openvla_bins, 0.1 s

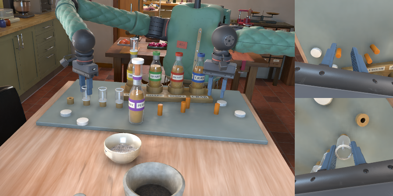R -254 -31 1163, -4 91 40, -74 -30 60, 34. L 260 -18 1060, -4 92 40, -92 -19 33, 36. Base. Camera 1449, 4 -92 -40

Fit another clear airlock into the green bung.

128 127 127 128 128 128 62 128 128 128 128 128 128 83 128 128 128
